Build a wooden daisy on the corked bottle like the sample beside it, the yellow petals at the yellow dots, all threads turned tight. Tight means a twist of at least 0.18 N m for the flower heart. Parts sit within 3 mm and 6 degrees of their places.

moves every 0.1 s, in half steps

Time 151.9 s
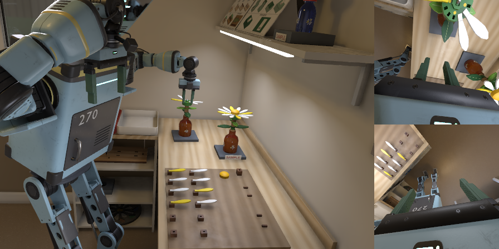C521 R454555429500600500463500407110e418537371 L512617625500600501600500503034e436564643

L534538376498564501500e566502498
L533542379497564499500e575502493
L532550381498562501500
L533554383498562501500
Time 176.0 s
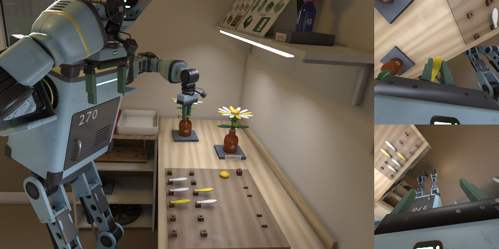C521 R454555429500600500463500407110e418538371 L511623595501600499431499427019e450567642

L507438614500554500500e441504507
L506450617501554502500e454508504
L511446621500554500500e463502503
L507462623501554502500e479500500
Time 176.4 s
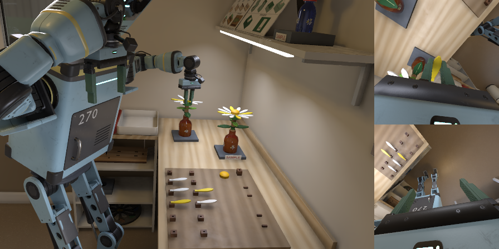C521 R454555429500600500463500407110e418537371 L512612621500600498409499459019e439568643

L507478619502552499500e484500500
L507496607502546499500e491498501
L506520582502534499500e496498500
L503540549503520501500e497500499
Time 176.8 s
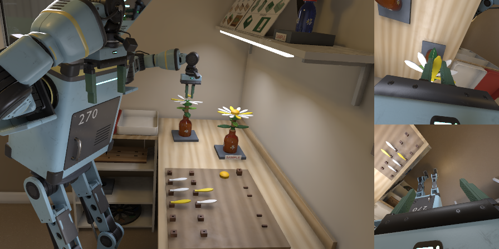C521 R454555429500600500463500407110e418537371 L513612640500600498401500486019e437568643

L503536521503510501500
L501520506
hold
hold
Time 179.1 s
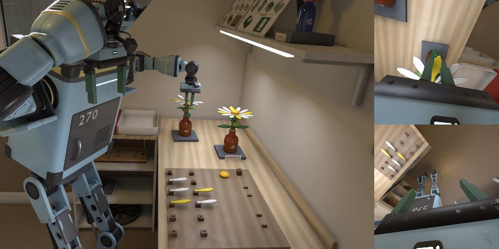C521 R454555429500600500463500407110e418538371 L514624642501600500401501490019e436568643

hold
L500502500498500501510
L500502500498500501507
hold
hold
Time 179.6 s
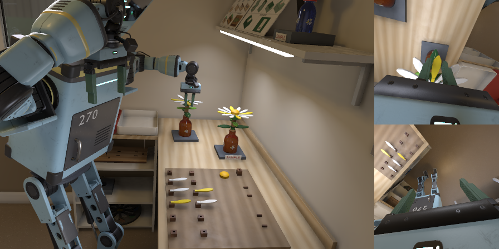C521 R454555429500600500463500407110e418538371 L514625642500600499401500490026e436568643

L500492500
L500476500500498500500
L502460492500496500500e503502501
L506454466500490500500e512504500
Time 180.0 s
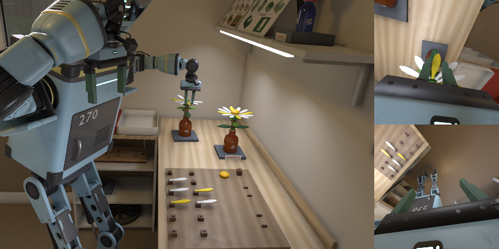C521 R454555429500600500463500407110e418537371 L514620642500600499401500488026e437568643

L512462437502482499500
L516490405503472501500
L523510385500464500500
L523524377500462500500
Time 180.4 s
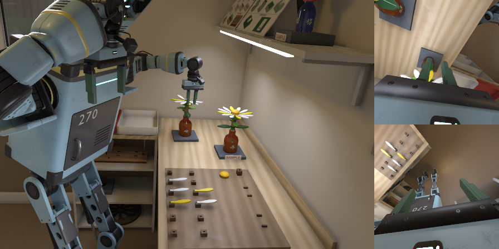C521 R454555429500600500463500407110e418537371 L517616623501600500405501470026e442567643

L522526376500460500508e565500492
L521528374500460500500e572500488
L523528377500460500500
L522536376500460500500
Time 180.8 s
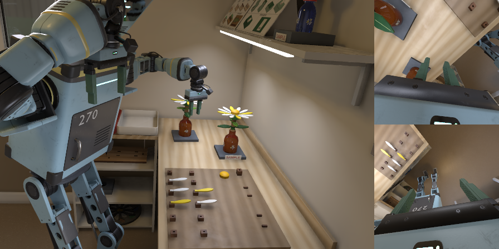C521 R454556429499600500462500407110e418538371 L521623596500600500417500444034e458567640

L525532376499460498500
L520538379500460500500
L521540381500460500500e601500448
L523542382499460498500e600500437
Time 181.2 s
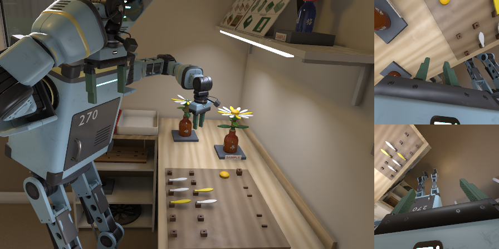C521 R454555429500600500463500407110e418537371 L526630570500600501437500422034e479567631

L523544382499460498500e596504430
L520550384500460500500e592512420
L523552385500460500500
L524552386499460498500
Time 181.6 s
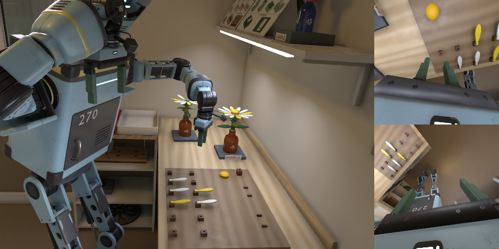C521 R454555429500600500463500407110e418537371 L530639547500600501459500409034e499569613

L521556386499460498500
L520560388499460498500
L520564391499460498500e548534393
L519562398499462498500
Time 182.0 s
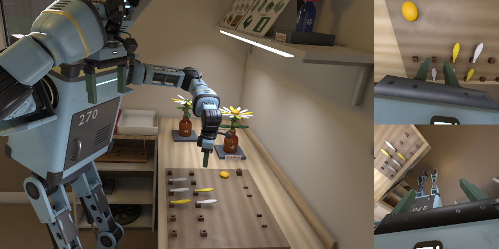C521 R454555429500600500463500407110e418537371 L534654520500600500491500400034e512576590

L517560411499468498500
L511558440500478500500
L509550467500486500500
L505532488499494498500
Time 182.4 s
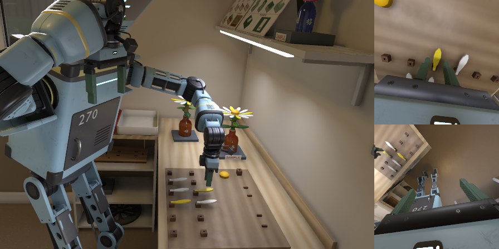C521 R454555429500600500463500407110e418537371 L536664506499600500508500400034e515584575

L502516499
hold
hold
L500500500
hold
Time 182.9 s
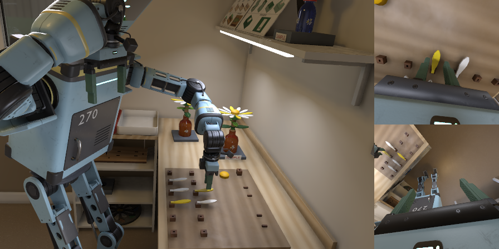C521 R454555429500600500463500407110e418537371 L537668505500600500509500400034e515585574

hold
L501510502
L501522502
L499532503
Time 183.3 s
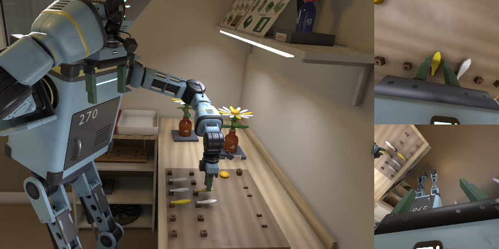C521 R454555429500600500463500407110e418537371 L537671505500600500509500400034e514586574

L501534502
L500528500
L500516500
L500506500
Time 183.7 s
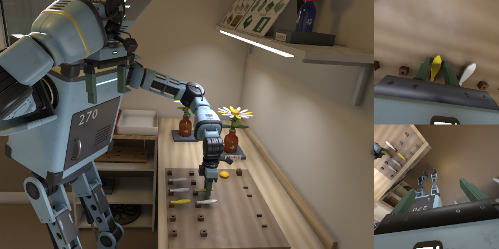C521 R454555429500600500463500407110e418537371 L537676505500600500509500400034e514589573

hold
L500502500
L500500500500500500475
L500500500
